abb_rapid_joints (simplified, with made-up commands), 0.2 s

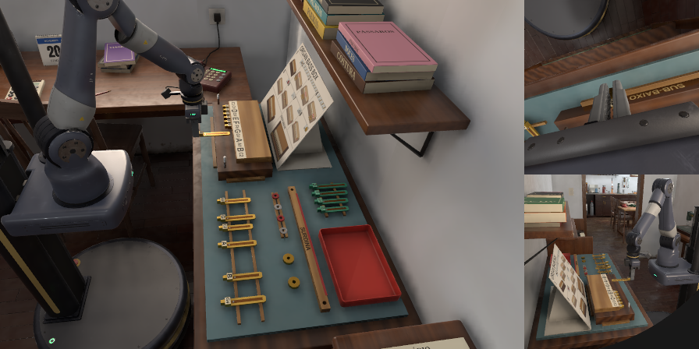R joints -34 31 102 -1 47 34, 380 213 101, 0 -1 -100, 0 100 -1, 7. Torso joints 475. Base. Camera 444 -788 830, 12 72 -68, 99 -13 4
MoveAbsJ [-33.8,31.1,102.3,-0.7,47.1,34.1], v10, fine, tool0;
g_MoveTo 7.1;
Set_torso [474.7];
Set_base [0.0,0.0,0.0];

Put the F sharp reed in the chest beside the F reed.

MoveAbsJ [-38.0,35.3,98.3,-0.3,46.7,37.8], v300, fine, tool0;
g_MoveTo 0.1;
Set_base [0.0,0.2,0.0];
